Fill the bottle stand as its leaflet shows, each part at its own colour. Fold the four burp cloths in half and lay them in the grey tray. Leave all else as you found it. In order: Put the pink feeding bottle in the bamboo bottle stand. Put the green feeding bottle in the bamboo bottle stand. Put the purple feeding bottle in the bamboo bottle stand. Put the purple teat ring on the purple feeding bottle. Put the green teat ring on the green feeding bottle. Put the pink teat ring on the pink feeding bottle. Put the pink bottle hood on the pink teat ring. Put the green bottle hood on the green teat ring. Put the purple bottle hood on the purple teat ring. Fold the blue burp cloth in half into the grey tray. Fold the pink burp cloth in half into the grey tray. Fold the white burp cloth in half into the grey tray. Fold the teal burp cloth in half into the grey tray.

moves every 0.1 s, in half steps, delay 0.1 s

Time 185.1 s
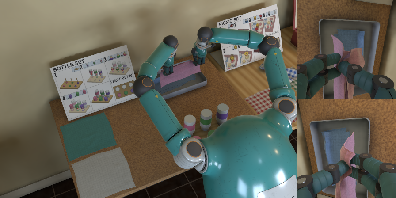C547 R546805601488595528537531412000t500495640i512507644m488505645e626757568 L504804585488595528462469587000t500497641i512484645m488485645e482751500

R494504514503500501500 L494504514503500501500
R488508529504500503500 L488508529504500503500
R483512540505500502500 L481510541505500502500
R479512551506500504500 L479512551508500503500
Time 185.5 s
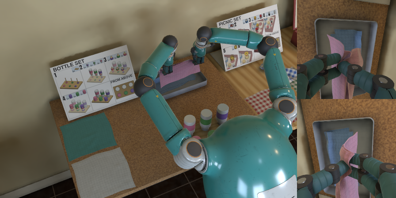C547 R545805604487595530537532413000t500495640i512507644m488505645e624758568 L503805588487595530462468587000t500497641i512484645m488485645e483752502

R476514558509500504500 L475512556509500504500
R474514558509500504500 L476514558509500504500
R476514558509500504500 L476512558509500504500
R476514555509500504500 L477512557508500503500
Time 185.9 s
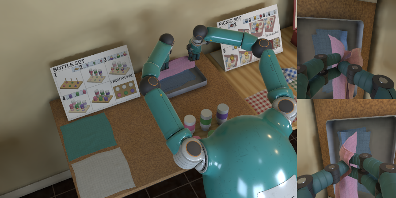C547 R540808616485593535537538415000t500495640i512507644m488505645e618762568 L497807600485592535463462585000t500497641i512484645m488485645e489758507

R478512549509500504500 L479510551508500503500
R482510543506500504500 L482510543508500503500
R484508535505500502500 L484508535506500504500
R487506527505500502500 L488504529505500504500
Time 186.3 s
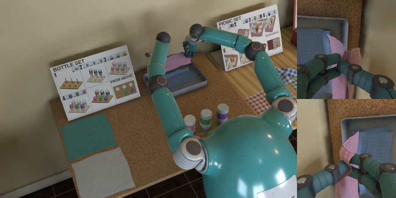C547 R535811627483590540535543417000t500495640i512507644m488505645e610765568 L493810611483590540464457583000t500497641i512484645m488485645e498765514

R494502514 L495502516
hold
Rm500478488 L500500500502500499500
hold
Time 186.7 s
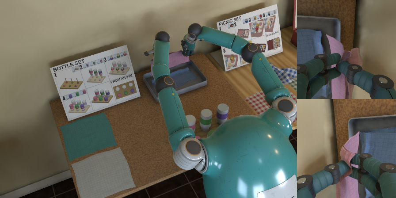C547 R534812631482589542535545418000t500495640i512507644m488505645e607767567 L491811615482589541465455582000t500497641i512484645m488485645e504768517

hold
hold
hold
hold
